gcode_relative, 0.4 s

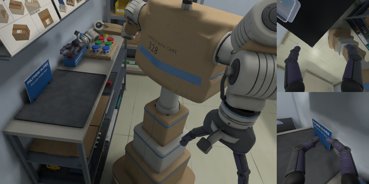R 302 -600 175, 96 20 -21, 21 -98 0, 15, tips 0 -16 146, 0 16 146. L 347 397 345, 0 0 -100, 0 -100 0, 126, tips 0 75 146, 0 -74 147. Base. Camera 638 462 722, -53 -58 -62, -77 63 6

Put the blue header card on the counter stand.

T1 G91 G1 X57.0 Y11.6 Z6.6 A-1.0 B-0.7 C5.1 S15.5
